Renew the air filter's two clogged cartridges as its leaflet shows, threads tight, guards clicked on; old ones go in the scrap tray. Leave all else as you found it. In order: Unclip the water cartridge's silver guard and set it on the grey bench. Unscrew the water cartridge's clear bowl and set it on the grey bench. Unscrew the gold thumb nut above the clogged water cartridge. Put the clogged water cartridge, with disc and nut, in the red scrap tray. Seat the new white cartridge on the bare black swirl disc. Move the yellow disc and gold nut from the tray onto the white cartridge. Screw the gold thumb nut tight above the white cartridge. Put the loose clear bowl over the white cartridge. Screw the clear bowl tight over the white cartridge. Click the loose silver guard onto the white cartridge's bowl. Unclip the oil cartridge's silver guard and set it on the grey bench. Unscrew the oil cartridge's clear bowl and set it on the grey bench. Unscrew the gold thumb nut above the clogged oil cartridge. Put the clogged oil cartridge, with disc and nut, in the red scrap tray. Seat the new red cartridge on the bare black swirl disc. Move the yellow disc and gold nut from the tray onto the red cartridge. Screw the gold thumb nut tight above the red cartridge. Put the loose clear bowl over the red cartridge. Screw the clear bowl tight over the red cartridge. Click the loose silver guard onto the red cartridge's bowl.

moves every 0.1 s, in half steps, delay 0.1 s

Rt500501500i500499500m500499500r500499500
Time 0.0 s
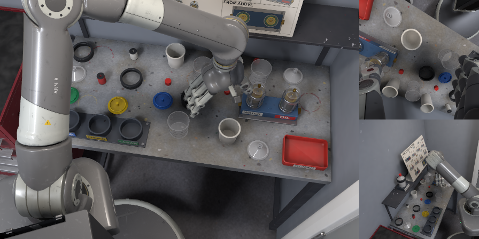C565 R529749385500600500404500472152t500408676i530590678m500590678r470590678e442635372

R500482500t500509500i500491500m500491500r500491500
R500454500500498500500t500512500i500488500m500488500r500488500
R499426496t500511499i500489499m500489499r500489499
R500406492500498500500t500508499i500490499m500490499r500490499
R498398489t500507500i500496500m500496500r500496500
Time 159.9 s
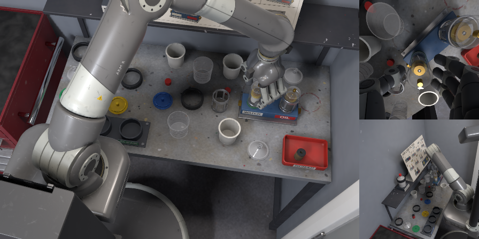C565 R562767403501600498564498423057t500459676i530539678m500539678r470539678e482642385

R498498500500398500500
R500498498500398500500
R500500498500398500500
R500500498500398502500
R500500498500396502500
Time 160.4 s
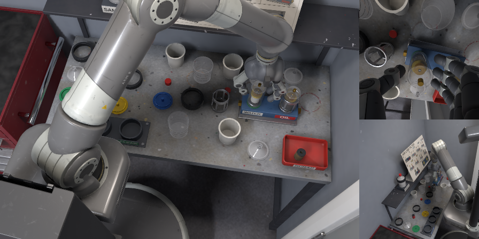C565 R562767403503600499599497512057t500459676i530539678m500539678r470539678e488637375

R500498500500396500500
R500498498500398500500
R500498498500398500500
R502500500502398500500
R502500500500398502500
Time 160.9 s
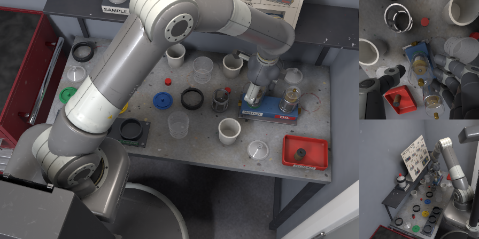C565 R562767402502600501543498590057t500459676i530539678m500539678r470539678e494634364

R500500498500398502500
R500500500500398500500
R502500500500398500500
R502500500500398500500
R500500500500398500500
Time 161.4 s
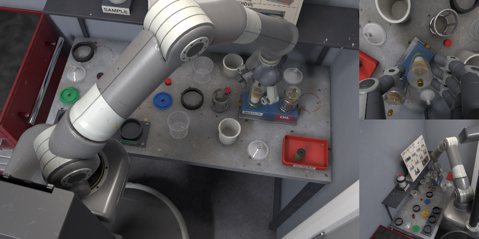C565 R563767402500600502448498586057t500459676i530539678m500539678r470539678e501635355

R500500500500398500500
R500500502500398500500t500505500i500496500m500496500r500496500
R502500502500398500500t500512500i500488500m500488500r500488500
R502498502500404500500t500512500m500488500
R502500500500442502500t500504499i500499500m500498500r500498500
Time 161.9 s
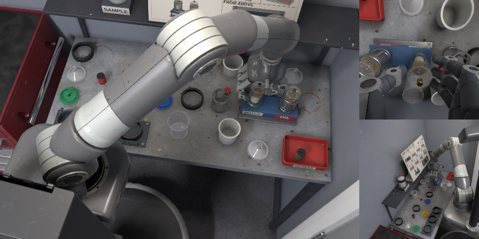C565 R563767403498600501400498504046t500465676i530532678m500534678r470532678e507637348

R502500498500482502500t500505498i500502500m500498499r500501499
R502500498500498500500t500509497i500500499m500495498r500500499
Rt500509497m500493498r500498499
Rt500511497i500495499m500490498r500495499
hold
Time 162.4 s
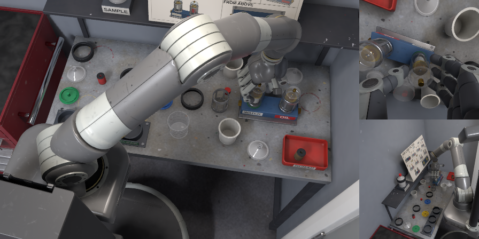C565 R563767403498600500401498487043t500468675i530530677m500535678r470529677e509639346

R498498500500508500500m500489498
R498500498500544500500i500498500r500498500
R499502496500582500500i500498500
R499502496500602500500m500488498
R497500495500606500500
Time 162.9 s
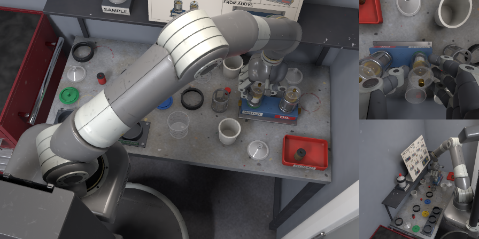C565 R563767402498600501404497529043t500469675i530525677m500535678r470525677e507638348

R496500497500604500500
R496502497498604500500
R496502497498604500500
R496500497500604500500
R496500499500604500500
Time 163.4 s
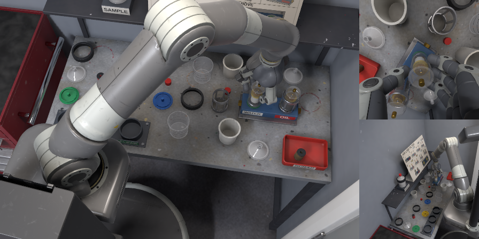C565 R563767402500600503473497596043t500469675i530525677m500535679r470525677e501635355

R496502499498602500500
R496500501498602500500
R496500501498602500500
R498502502498604500500
R498502502498604500500t500509498i500499500m500486497r500499500
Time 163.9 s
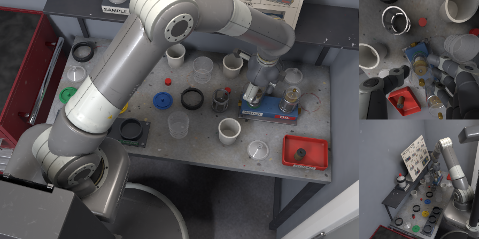C565 R562767402502600502566498575043t500469675i530525677m500536679r470525677e494634364

R498500502500602500500
R500502502500602500500
R500502502500602500500
R500500502500602500500
R500502500500604502500
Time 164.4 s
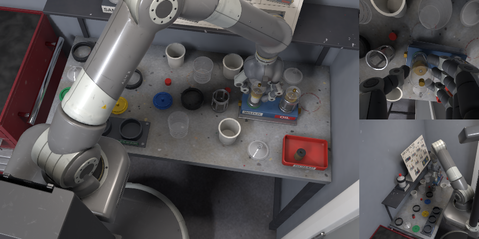C565 R562767403503600500599497486043t500469675i530524677m500536679r470524677e488636375

R502502500500604502500
R502502500498602500500
R502502500498602500500
R502502498500604500500
R502502498500604500500
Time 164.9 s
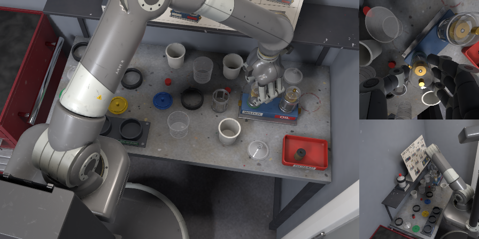C565 R562767404501600498542498409043t500469676i530524677m500535678r470524677e482643386

R500502498500602500500
R500502498500602500500
R501502496500602500500
R501502496500604500500
R501502496500604500500
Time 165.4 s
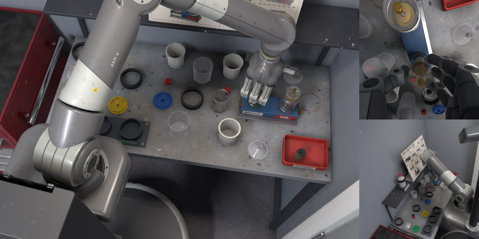C565 R563767403499600498447498415043t500469676i530524677m500535678r470524677e477651395

R501502496500602500500
R499502496500602500500
R499502496500602500500
R499502496500602500500
R499502496500596500500t500508498m500490498
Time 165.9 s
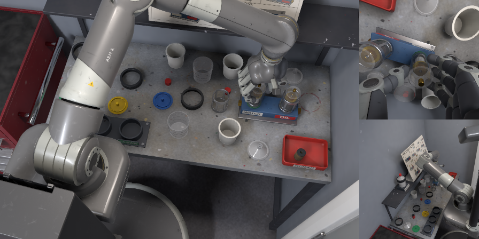C565 R563767403498600500400498499043t500469676i530524677m500535678r470524677e473661403

R496502497500560500500t500503499m500497499
R496500499t500499500i500501500m500501500r500501500
R496500499t500498500i500502500m500502500r500502500
Rt500497500i500504500m500503500r500504500
Rt500496500i500505500m500505500r500505500
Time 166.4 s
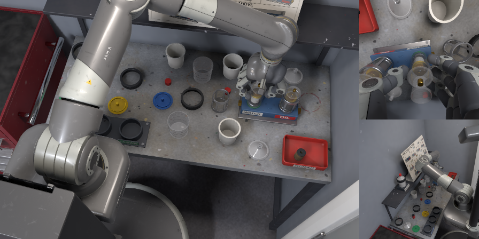C565 R563767402499600501406498535047t500466676i530525677m500536678r470525677e470667407

Rt500492500i500511501m500506500r500512501
Rt500492500i500511501m500502500r500511501
Rt500496500m500499500
hold
R500500500
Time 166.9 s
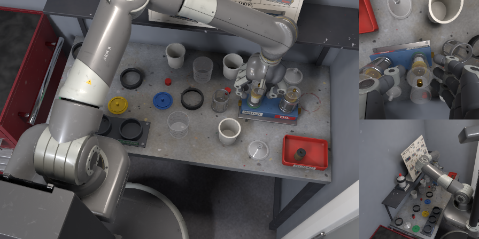C565 R563767402498600501406498534058t500459676i530537678m500540678r470537678e470667407

R500500500500494500500r500501501
R500500500500458500500
R500500500500418500500i500501500r500501500
R500500500500400500500
R500500502500396500500
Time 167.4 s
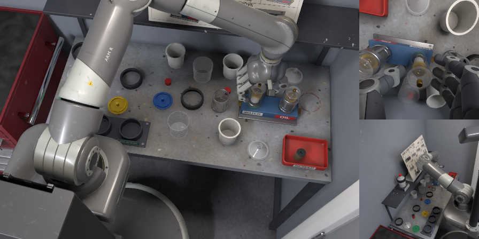C565 R563767402498600500400498492057t500459676i530538678m500539678r470539678e472663404

R500498502500396500500
R500498502500396500500
R500498500500398500500
R498500500500398500500
R498500502500398500500
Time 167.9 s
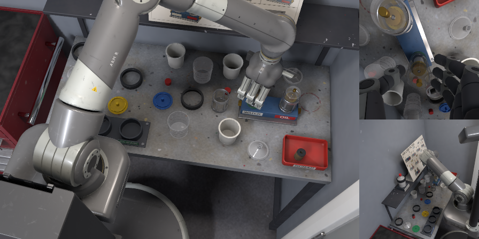C565 R563767403499600499452498412057t500459676i530539678m500539678r470539678e477652396

R498498500500398500500
R498498500500398500500
R498500500500398500500
R498500500500398500500
R500500500500398500500
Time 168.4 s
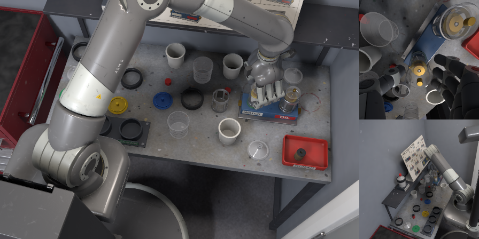C565 R562767403501600498548498412057t500459676i530539678m500539678r470539678e481644387

R500498500500398500500
R498500498500398502500
R498500498500398500500
R500500498500398500500
R500498500500398500500
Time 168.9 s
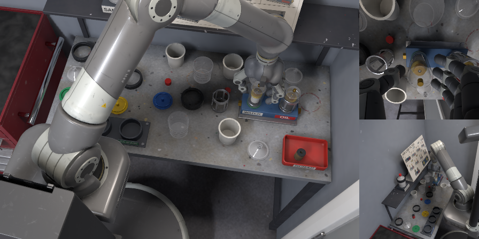C565 R562767403502600499600497493057t500459676i530539678m500539678r470539678e487638377

R500500500500398500500
R500500498500398502500
R500500498500398502500
R500498498500398500500
R500498498500398500500
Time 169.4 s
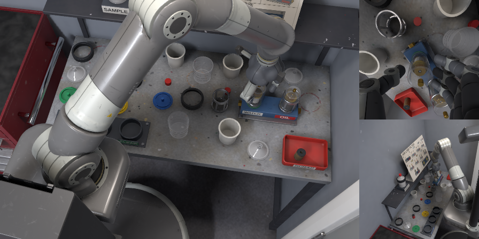C565 R562767402502600501561498580057t500459676i530539678m500539678r470539678e494635366

R500500500500398500500
R502500500500398500500
R502500500500398502500
R500500500500398502500
R500500500502396500500
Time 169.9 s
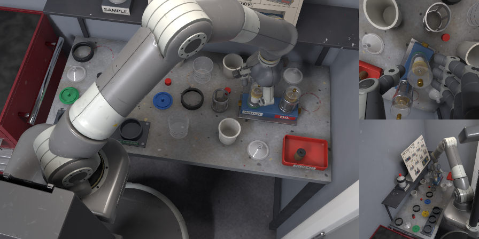C565 R563767402500600502467498594057t500459676i530539678m500539678r470539678e500635357

R500500500502396500500
R502500500500398500500
R502502502500398500500t500504500i500496500m500495499r500496500
R500500502500398500500t500512500i500489500m500487499r500488500
R500500500500406500500t500512500i500489500m500488500
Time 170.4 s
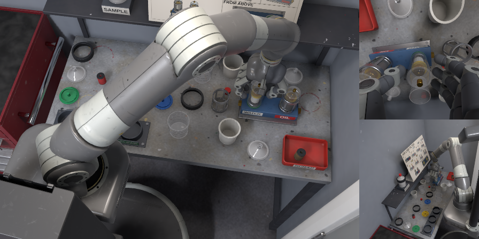C565 R563767403498600501403498523053t500460676i530537678m500537678r470537678e507637349

R502500500500442500500t500502499i500500501m500499500r500499500
R504500501500480500500t500503499i500502500m500499499r500503500
Rt500507497i500501499m500496498r500501499
Rt500509498i500498499m500494499r500498499
Rt500510497i500495499m500490498r500494499
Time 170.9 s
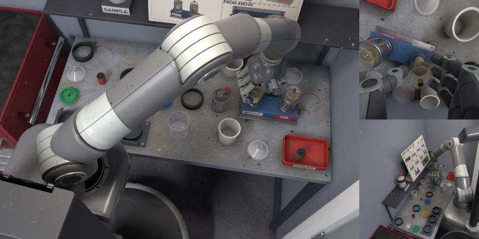C565 R563767403498600500401498487044t500467675i530531677m500534678r470532677e509639346

Rt500509498
R500500500500508500500t500509498i500496500m500489498
R500500498500544500500r500498500
R499500496500584500500t500509498i500498500m500488498
R499500496500600500500t500509498m500487498r500498500
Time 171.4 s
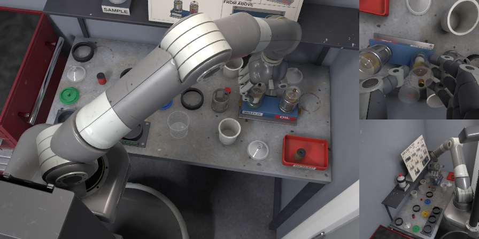C565 R563767403497600501401497510043t500468675i530527677m500535678r470526677e509639347

R497500495500604500500
R496500497500604500500
R496500497498602500500
R496500497498602500500
R496500497498604500500t500510498i500498500m500486497
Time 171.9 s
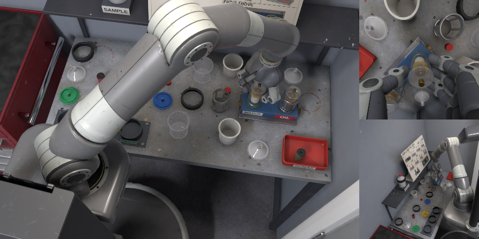C565 R563767402499600502454497589043t500469675i530526677m500535679r470525677e503636354

R496500499500604500500
R496500499500602500500
R496500499498602500500
R496500501498604500500
R498500502498604500500
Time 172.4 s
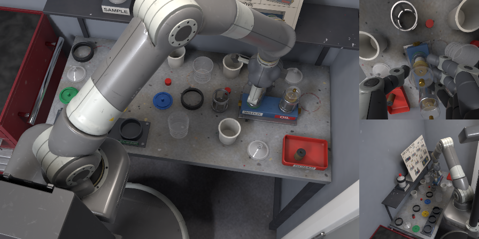C565 R562767402501600502550498587043t500470676i530524677m500536679r470525677e496634362

R498500502500602500500
R498500502500602500500
R500502502500602500500
R500502502498604500500
R500500500498604500500
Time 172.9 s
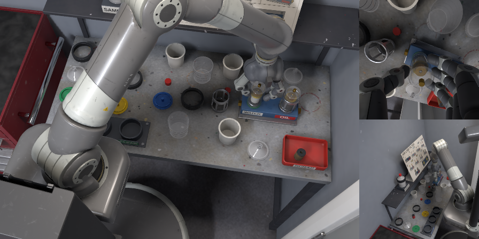C565 R562768403502600500600498505043t500469676i530524677m500536679r470525677e489636373

R500500500500602500500
R500502500500602500500
R502502500500604502500
R502502498500604502500
R502502498500602500500
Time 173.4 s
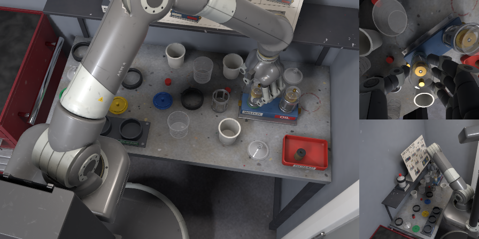C565 R562768404501600498558498419043t500469676i530524677m500535679r470525677e483641384

R500500498500602500500
R500502498500604500500
R500502498500604500500
R501500496500602500500
R501502496500602500500
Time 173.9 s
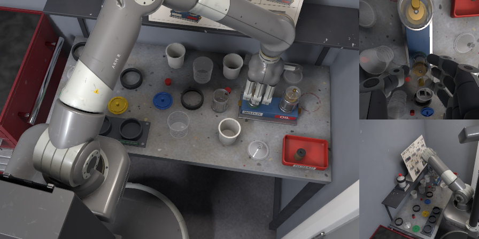C565 R563768404499600498464498407043t500469676i530524677m500535679r470525677e478649393

R501502496500602502500
R501502496500604502500
R499502496500604500500
R499502496500602500500
R499502496500602500500
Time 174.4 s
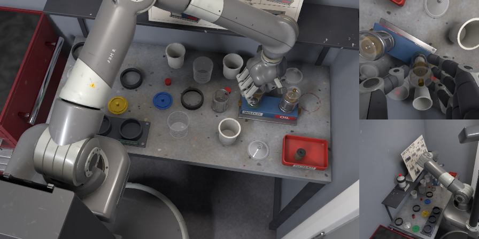C565 R563768403498600500402498479043t500469676i530524677m500535679r470525677e474659402

R499502496500596500500t500507498m500489498
R496500497500558500500t500502499m500496499
R496500499500518500500t500499500i500501500m500501500r500501500
Rt500498500i500503500m500502500r500503500
Rt500497500i500504500m500504500r500504500
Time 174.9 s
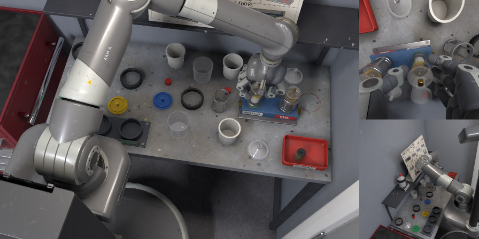C565 R563768402499600502406498535046t500467676i530524677m500536679r470525677e471666406

Rt500496500i500505500m500505500r500505500
R498500500t500492500i500511501m500506500r500511501
Ri500511501m500502500
Rt500496500m500499500r500508501
hold
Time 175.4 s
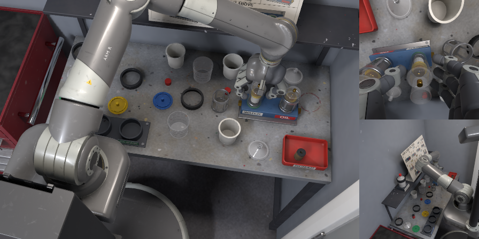C565 R563768402498600502406498534058t500459676i530536678m500541679r470536678e470666406

R500500500500478500500i500502500
R500500500500434500500
R502500502500406500500
R500500502498398500500
R500500500498396500500m500500499
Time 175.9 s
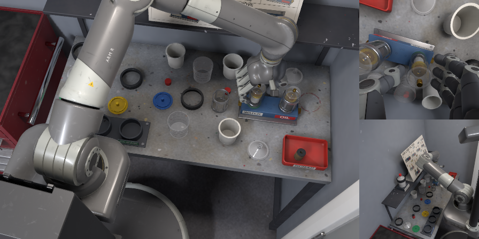C565 R563768403498600500402498482057t500459676i530539678m500539679r470538678e473661403

R500498502500396500500
R500498500500398500500
R500498500500398500500
R498500502500398500500
R498500500500398500500
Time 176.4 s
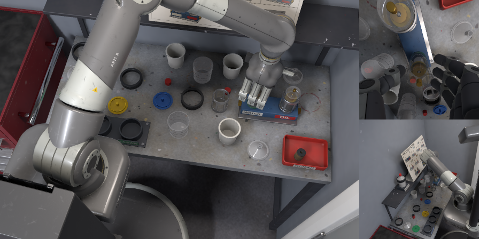C565 R563768403499600498462498408057t500459676i530539678m500539678r470539678e477651395

R498500500500398500500
R498498500500398500500
R498498500500398500500
R498500500500398502500
R500500498500398502500
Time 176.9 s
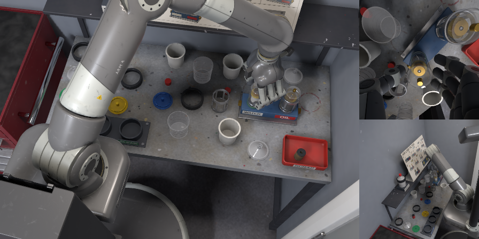C565 R562768403501600498557497418057t500459676i530539678m500539678r470539678e482643386

R500498500500398500500
R498498500502398500500
R498500498502398500500
R501500496500398500500
R500500498500398500500
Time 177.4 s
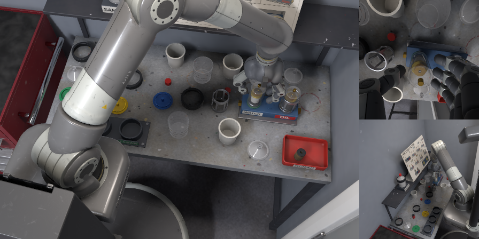C565 R562768402502600500600498503057t500459676i530539678m500539678r470539678e488637376

R500500500500398500500
R500500500500398500500
R500500498500398502500
R502498498500398500500
R502498500500398500500
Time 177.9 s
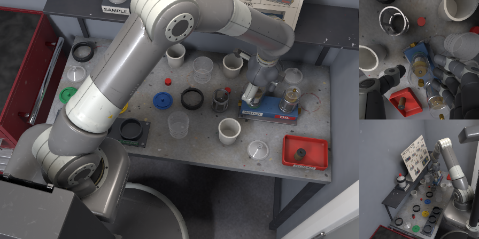C565 R562768402502600501552498585057t500459676i530539678m500539678r470539678e495635365

R500500500500398500500
R500500500500398500500
R500500500500398500500
R502500500500396500500
R502502500500396502500
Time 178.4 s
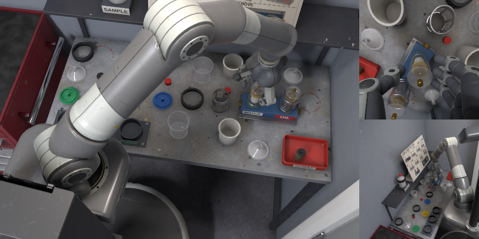C565 R562768402500600502457498590057t500459676i530539678m500539678r470539678e501635356

R500502500500398502500
R500500500500398500500
R500498500500398500500t500509500i500492500m500492500r500492500
R500500500500398500500t500512500i500488500m500488500r500488500
R502502502500422500500t500512500i500488500m500488500r500488500
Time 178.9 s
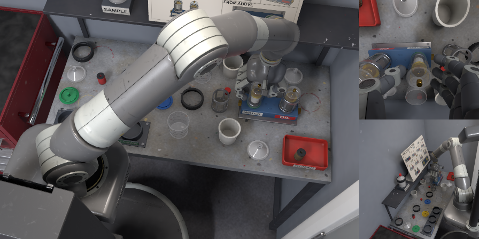C565 R563768402498600501401498513050t500462676i530535678m500536678r470535678e507638348

R504500503500464500500t500503499i500500499m500500499r500500499
Rt500510496i500500499m500495498r500499499
Rt500518493i500496498m500490497r500496498
Rt500520493i500492498m500487497r500492498
Rt500521493i500491498m500484497r500491498
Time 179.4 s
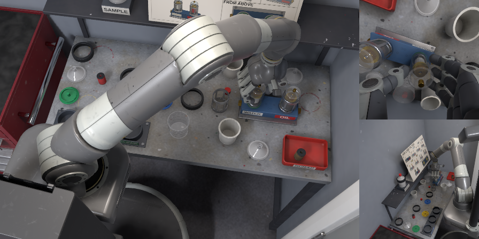C565 R563768403498600500401498487043t500469675i530527676m500535678r470526677e509639346

Ri500493499m500482497
R496498499500524500500m500481496r500495499
R496498497500566500500t500521493m500479495
R496498497500594500500i500498500
R496498497500604498500i500499500
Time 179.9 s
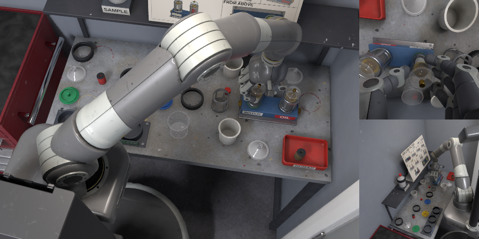C565 R564768402497600501402497519042t500470675i530519675m500536678r470521676e509639347

R494498499500606498500
R494498499500606498500
R496498499500604500500
R496498501498604500500
R496498501498604500500
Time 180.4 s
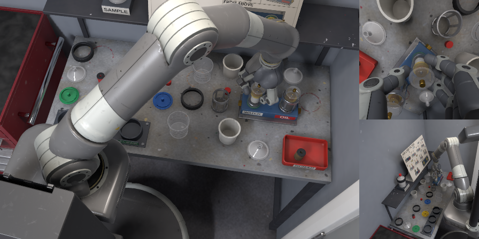C565 R563768402499600503463497593042t500471675i530518675m500536678r470521676e503636354

R498498502498604500500
R498498502498604500500
R498498502498602498500
R500498502498602498500
R500498502500604500500
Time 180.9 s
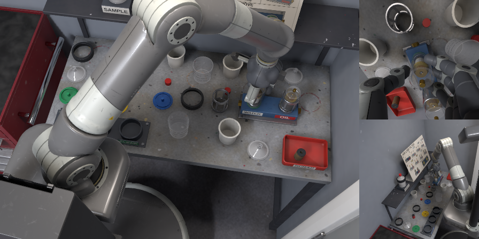C565 R562768402502600502558497581042t500471675i530518675m500536678r470521676e496635363

R500498502500604500500
R502498500498602502500
R502498500498602502500
R502498500500604500500
R502498498500604500500
